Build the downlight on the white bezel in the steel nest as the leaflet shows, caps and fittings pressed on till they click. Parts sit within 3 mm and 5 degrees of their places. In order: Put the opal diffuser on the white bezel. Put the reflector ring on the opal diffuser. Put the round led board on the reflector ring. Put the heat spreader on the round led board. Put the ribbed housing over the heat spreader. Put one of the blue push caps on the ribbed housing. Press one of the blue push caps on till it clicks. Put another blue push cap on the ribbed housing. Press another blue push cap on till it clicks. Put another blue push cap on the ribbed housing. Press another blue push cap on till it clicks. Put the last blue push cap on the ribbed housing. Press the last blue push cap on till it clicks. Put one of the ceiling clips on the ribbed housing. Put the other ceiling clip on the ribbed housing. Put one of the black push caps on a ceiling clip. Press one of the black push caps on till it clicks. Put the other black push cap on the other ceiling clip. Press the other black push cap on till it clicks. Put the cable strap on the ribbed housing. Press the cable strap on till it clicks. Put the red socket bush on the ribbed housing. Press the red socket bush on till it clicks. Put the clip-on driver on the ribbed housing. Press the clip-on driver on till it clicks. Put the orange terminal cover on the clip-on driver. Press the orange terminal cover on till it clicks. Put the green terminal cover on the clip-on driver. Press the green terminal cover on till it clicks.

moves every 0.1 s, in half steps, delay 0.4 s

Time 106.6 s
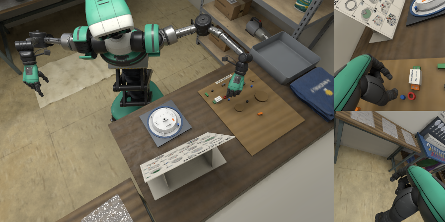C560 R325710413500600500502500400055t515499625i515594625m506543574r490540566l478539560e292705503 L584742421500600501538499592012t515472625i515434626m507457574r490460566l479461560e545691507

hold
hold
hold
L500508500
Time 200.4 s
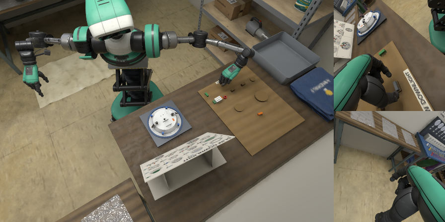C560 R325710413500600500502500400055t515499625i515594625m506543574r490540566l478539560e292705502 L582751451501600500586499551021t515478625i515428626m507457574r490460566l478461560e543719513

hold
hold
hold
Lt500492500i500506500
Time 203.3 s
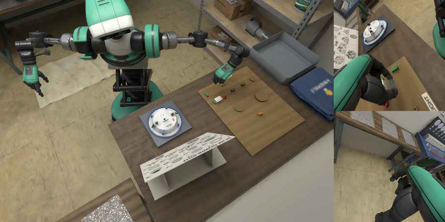C560 R325710413500600500502500400055t515499625i515594625m506543574r490540566l478539560e292705502 L563738439502600501586498551010t515471625i515436625m507456564r490459557l479459552e543719512

L402498441
L402498441499498502500
L402496441
L402496441
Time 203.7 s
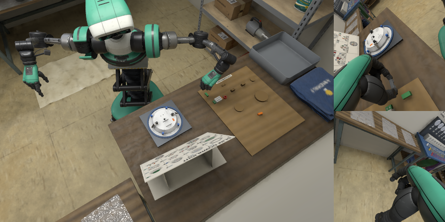C560 R325710413500600500502500400055t515499625i515594625m506543574r490540566l478539560e292705502 L543738427501600501586498551010t515471625i515436625m507456564r490459557l479459552e545718510

L402496439
L404496440
L404496440
L402498439
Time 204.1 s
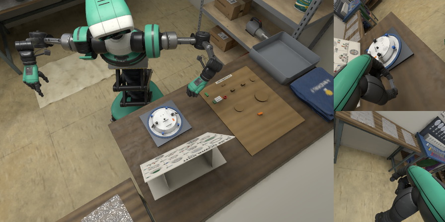C560 R325710413500600500502500400055t515499625i515594625m506543574r490540566l478539560e292705502 L523737415501600502586499552010t515471625i515436625m507456564r490459557l479459552e547713501

L402500439
L409508444499498502500
L422520450
L443532462
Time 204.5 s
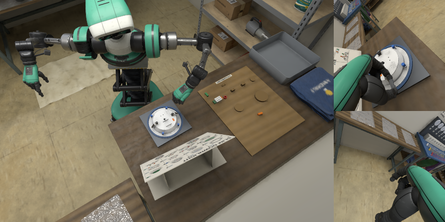C560 R325710413500600500502500400055t515499625i515594625m506543574r490540566l478539560e292705502 L503736403501600502586499551010t515471625i515436625m507456564r490459557l479459552e548704488

L469538479e495496473
L489536490e499508489
L499524497e503508499
L501510498e502502501
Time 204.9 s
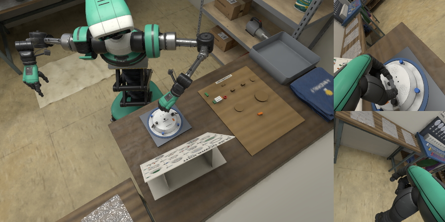C560 R325710413500600500502500400055t515499625i515594625m506543574r490540566l478539560e292705502 L485739392500600502586499552010t515471625i515436625m507456564r490459557l479459552e545696474

Le500500500
hold
hold
hold
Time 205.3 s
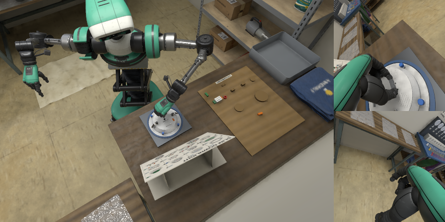C560 R325710413500600500502500400055t515499625i515594625m506543574r490540566l478539560e292705502 L483745390500600502586499552010t515471625i515436625m507456564r490459557l479459552e545696473

L502502501502500501500
L502506501504500501500
L502508501504500501500
L500506500
L500504500
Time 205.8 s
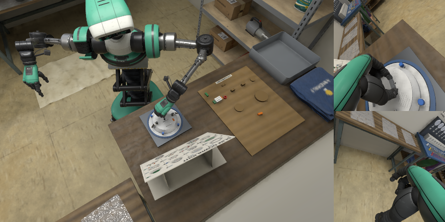C560 R325710413500600500502500400055t515499625i515594625m506543574r490540566l478539560e292705502 L483745390500600501585500552010t515471625i515436625m507456564r490459557l479459552e545697473

L500504500
L500506500
hold
L499504502
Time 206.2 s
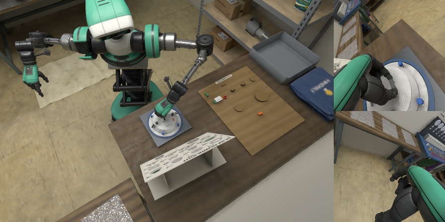C560 R325710413500600500502500400055t515499625i515594625m506543574r490540566l478539560e292705502 L483747390499600503585499552010t515471625i515436625m507456564r490459557l479459552e545697473

L499504502
hold
hold
L500500500
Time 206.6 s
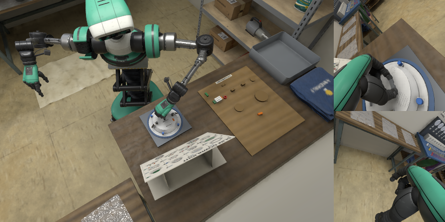C560 R325710413500600500502500400055t515499625i515594625m506543574r490540566l478539560e292705502 L483748390499600503585499552010t515471625i515436625m507456564r490459557l479459552e545697472

Lt500494499i501506499r500499500
L500498500t500498500i500502500
Lt500501500i500499500r500501500
Lt500501500i500499500r500501500
Lt500502500i500498500
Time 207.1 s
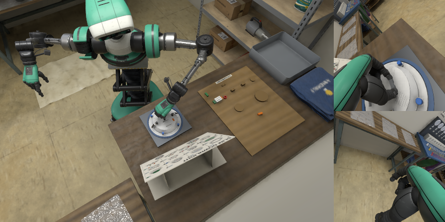C560 R325710413500600500502500400055t515499625i515594625m506543574r490540566l478539560e292705502 L483748390499600503585499552010t515471625i515436625m507456564r490458557l479459552e545697473

Lt500502500i500498500
Lt500505500i500495500m500500502r500500501l500501501
Li500495500r500501504l500502503
Lm500500506l500502506
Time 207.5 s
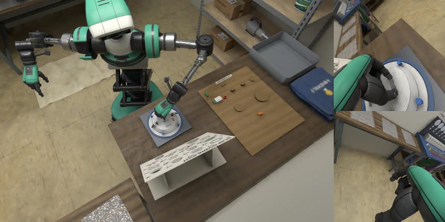C560 R325710413500600500502500400055t515499625i515594625m506543574r490540566l478539560e292705502 L483748390499600503585499552013t514473625i515434626m507456564r490459557l479459552e545697473

Lm499500506r500500506
Lm499500506
Lm500501504r499499503l500500502
Lr499500502
